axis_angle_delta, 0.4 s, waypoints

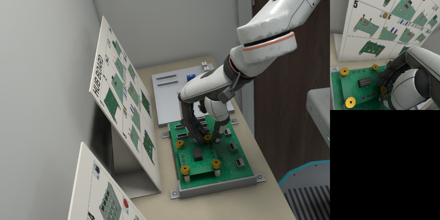R 524 215 60, 1 0 -100, 79 -62 0, 12, tips 13 48 176, 34 79 176, 9 85 178, -14 61 80, -31 60 72. Camera 528 809 561, 11 -82 -57, -99 -2 -17

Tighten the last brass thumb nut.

position: 0.0 0.0 0.0; rotation: 0.10 0.99 0.08 0.1; gripper: 2.4; thumb: 0.8 -0.4 0.1; index: 0.0 0.9 0.2; middle: 0.0 0.4 0.0; ring: 0.0 -0.3 1.0; little: 0.1 -0.3 0.9
